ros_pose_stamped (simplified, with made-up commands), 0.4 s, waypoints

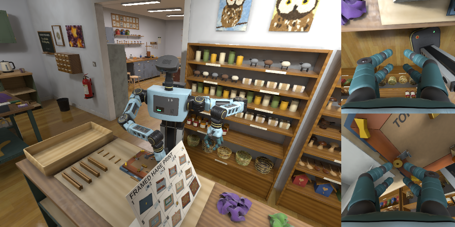R 443 99 75, -12 17 -98, -82 -57 0, 22, tips 19 -19 131, 19 19 131, -19 19 131, -19 -19 131. L 321 372 212, 0 0 -100, -32 -95 0, 21, tips 18 19 131, 19 -19 131, -19 -19 131, -19 19 131. Base. Camera 1159 336 787, -87 -25 -42, -29 96 4
right_pose: {position: {x: 0.4425, y: 0.0987, z: 0.0746}, orientation: {x: -0.880, y: 0.463, z: 0.092, w: 0.049}}
right_gripper: {position: 0.0218}
right_thumb: {thumb_x: 0.0191, thumb_y: -0.0189, thumb_z: 0.1310}
right_index: {index_x: 0.0186, index_y: 0.0190, index_z: 0.1310}
right_middle: {middle_x: -0.0186, middle_y: 0.0186, middle_z: 0.1313}
right_ring: {ring_x: -0.0186, ring_y: -0.0190, ring_z: 0.1310}
left_pose: {position: {x: 0.3206, y: 0.3717, z: 0.2116}, orientation: {x: 0.987, y: -0.161, z: 0.000, w: 0.001}}
left_gripper: {position: 0.0215}
left_thumb: {thumb_x: 0.0183, thumb_y: 0.0188, thumb_z: 0.1313}
left_index: {index_x: 0.0186, index_y: -0.0188, index_z: 0.1309}
left_middle: {middle_x: -0.0186, middle_y: -0.0186, middle_z: 0.1308}
left_ring: {ring_x: -0.0186, ring_y: 0.0190, ring_z: 0.1308}
base: {forward: 0.0000, left: 0.0000, turn_left: 0.000}

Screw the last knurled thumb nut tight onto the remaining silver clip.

right_pose: {position: {x: 0.4347, y: 0.0819, z: 0.0747}, orientation: {x: -0.992, y: -0.074, z: 0.104, w: -0.008}}
right_index: {index_x: 0.0186, index_y: 0.0189, index_z: 0.1311}
right_middle: {middle_x: -0.0186, middle_y: 0.0189, middle_z: 0.1313}
right_ring: {ring_x: -0.0186, ring_y: -0.0188, ring_z: 0.1310}
left_pose: {position: {x: 0.3204, y: 0.3719, z: 0.2115}, orientation: {x: 0.987, y: -0.161, z: 0.000, w: 0.000}}
left_gripper: {position: 0.0212}
left_thumb: {thumb_x: 0.0182, thumb_y: 0.0188, thumb_z: 0.1314}
left_index: {index_x: 0.0186, index_y: -0.0190, index_z: 0.1309}
left_middle: {middle_x: -0.0186, middle_y: -0.0190, middle_z: 0.1309}
left_ring: {ring_x: -0.0186, ring_y: 0.0191, ring_z: 0.1308}
base: {forward: -0.0001, left: 0.0000, turn_left: 0.000}
